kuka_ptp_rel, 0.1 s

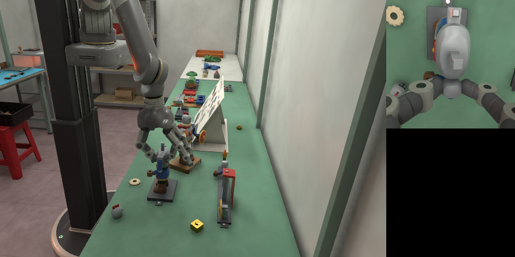R joints 60 52 13 101 -23 30 -50, 434 -419 971, 8 0 -100, 99 6 8, 18, tips 0 -20 174, 30 95 176, 0 21 177, -30 99 175. Torso joints 974. Camera 639 -1185 1425, -12 91 -41, 99 14 3

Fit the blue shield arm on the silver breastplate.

PTP_REL {A1 -0.10, A2 0.11, A3 -0.08, A4 0.12, A5 0.04, A6 -0.28, A7 0.17}
GRIP(3.5)
